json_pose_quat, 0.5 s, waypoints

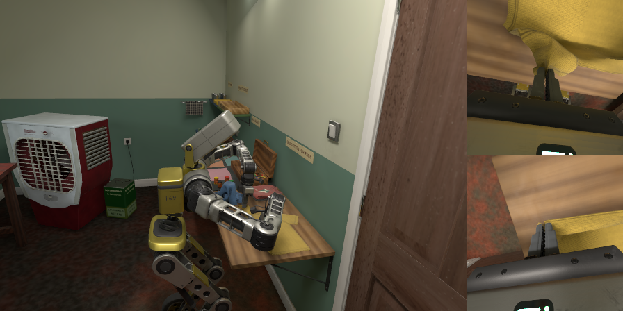R 328 -183 804, -30 0 -96, -1 100 0, 3. L 301 55 863, -10 0 -100, 2 -100 0, 4. Base. Camera -30 -1246 1570, 19 93 -31, 98 -19 3
{"right": {"position": [0.328, -0.183, 0.804], "rotation": [0.149, 0.007, -0.989, -0.001], "gripper": 0.003}, "left": {"position": [0.301, 0.055, 0.863], "rotation": [0.002, 0.999, 0.008, -0.049], "gripper": 0.004}, "base": [0.000, 0.000, 0.000]}

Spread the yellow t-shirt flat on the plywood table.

{"right": {"position": [0.348, -0.181, 0.804], "rotation": [0.223, 0.006, -0.975, -0.002], "gripper": 0.001}, "left": {"position": [0.342, 0.058, 0.853], "rotation": [0.001, 0.999, 0.008, -0.050], "gripper": 0.006}}
